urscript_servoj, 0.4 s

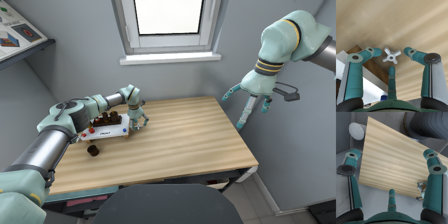R joints 105 54 -83 110 -123 133 100, 439 -283 321, 0 0 -100, 0 100 0, 142, tips 0 -82 147, 71 41 147, -71 41 147. L joints 79 20 -96 55 -120 90 -75, 625 182 28, 0 1 -100, 9 -100 -1, 56, tips 0 39 147, 30 -18 146, -30 -17 146. Torso joints 427. Base. Camera 110 -2 627, 72 -1 -69, -1 -100 0
servoj([1.8408, 0.9410, -1.4453, 1.9168, -2.1513, 2.3181, 1.7400]) # right
rq_move(0) # right
set_thumb([0.000, -0.082, 0.147]) # right
set_index([0.071, 0.041, 0.147]) # right
set_middle([-0.071, 0.041, 0.147]) # right
servoj([1.3729, 0.3512, -1.6833, 0.9650, -2.0997, 1.5766, -1.3105]) # left
rq_move(154) # left
set_thumb([0.000, 0.039, 0.147]) # left
set_index([0.030, -0.018, 0.146]) # left
set_middle([-0.030, -0.017, 0.146]) # left
set_torso([0.427])
set_base([0.000, 0.000, 0.0000])

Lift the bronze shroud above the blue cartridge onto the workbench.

servoj([1.8411, 0.9410, -1.4450, 1.9177, -2.1513, 2.3183, 1.7408]) # right
servoj([1.5085, 0.4528, -1.7003, 1.0892, -2.0732, 1.6947, -1.3096]) # left
rq_move(173) # left
set_thumb([0.000, 0.034, 0.146]) # left
set_index([0.028, -0.016, 0.146]) # left
set_middle([-0.027, -0.016, 0.146]) # left
set_base([0.000, 0.000, -0.0004])
